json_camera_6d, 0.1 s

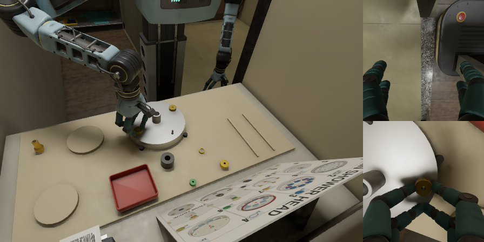R -153 18 659, -8 68 73, -59 56 -59, 19, tips 18 -17 130, 19 18 131, -19 5 126, -19 -5 126. L 210 -199 1282, -8 68 73, -91 25 -33, 112, tips 19 66 131, 19 -66 131, -19 -66 131, -19 66 131. Base. Camera 1358, 8 -68 -73
{"right": {"position": [-0.153, 0.018, 0.659], "rotation": [0.806, 0.472, -0.357, -0.587, 0.559, -0.585], "gripper": 0.019, "thumb": [0.018, -0.017, 0.130], "index": [0.019, 0.018, 0.131], "middle": [-0.019, 0.005, 0.126], "ring": [-0.019, -0.005, 0.126]}, "left": {"position": [0.210, -0.199, 1.282], "rotation": [0.409, 0.690, -0.597, -0.909, 0.250, -0.334], "gripper": 0.112, "thumb": [0.019, 0.066, 0.131], "index": [0.019, -0.066, 0.131], "middle": [-0.019, -0.066, 0.131], "ring": [-0.019, 0.066, 0.131]}, "base": [0.000, 0.000, 0.000]}

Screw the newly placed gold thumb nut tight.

{"right": {"position": [-0.152, 0.016, 0.660], "rotation": [0.692, 0.562, -0.453, -0.718, 0.468, -0.515], "gripper": 0.004, "thumb": [0.018, 0.010, 0.116], "index": [0.019, -0.022, 0.103], "middle": [-0.019, -0.021, 0.107], "ring": [-0.019, 0.021, 0.107]}, "left": {"position": [0.210, -0.199, 1.282], "rotation": [0.409, 0.689, -0.598, -0.909, 0.250, -0.335], "gripper": 0.112, "thumb": [0.019, 0.066, 0.131], "index": [0.019, -0.066, 0.131], "middle": [-0.019, -0.066, 0.131], "ring": [-0.019, 0.066, 0.131]}, "base": [0.000, 0.000, 0.000]}
